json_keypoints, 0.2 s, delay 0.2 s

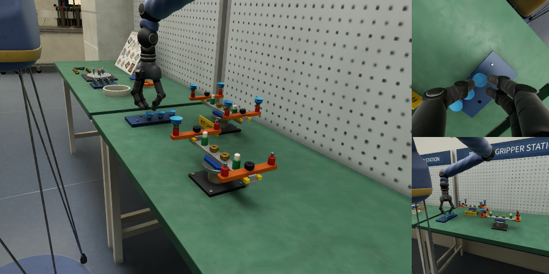R 541 107 81, 1 0 -100, -64 77 -1, 22, tips 0 -23 176, 15 22 178, -15 22 178. Base. Camera 152 -1046 446, 46 80 -38, 88 -48 6
{"arm": {"points": [540.6, 107.2, 200.7, 554.9, 90.4, 80.9, 527.8, 123.1, 80.6], "thumb": [0.0, -22.9, 176.1], "index": [15.2, 22.2, 177.7], "middle": [-15.2, 21.8, 177.9]}, "base": [0.0, 0.0, 0.000]}

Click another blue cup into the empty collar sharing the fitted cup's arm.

{"arm": {"points": [541.6, 106.7, 184.6, 556.1, 90.0, 64.7, 528.9, 122.7, 64.4], "thumb": [0.0, -23.0, 176.0], "index": [15.2, 22.3, 177.7], "middle": [-15.2, 22.5, 178.1]}, "base": [0.0, -0.1, 0.000]}
